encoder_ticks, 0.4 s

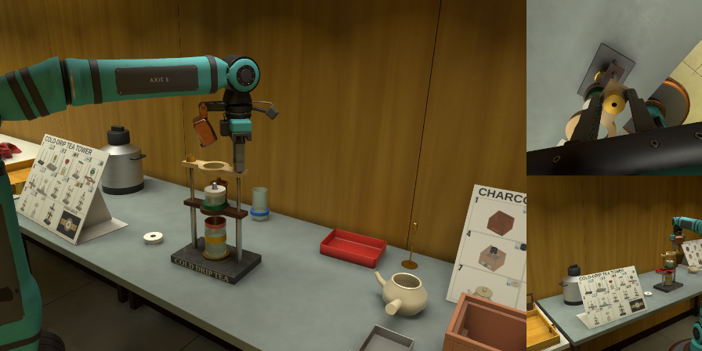R joints 40 -7 96 0 91 -164, 460 -338 308, 1 0 -100, -83 -56 -1, 36. Base. Camera -437 -763 610, 88 35 -32, 37 -93 1
2508,1969,3136,2053,3084,179,36,0,0,2048

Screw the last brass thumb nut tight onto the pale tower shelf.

2505,1969,3134,2048,3088,175,0,0,0,2048
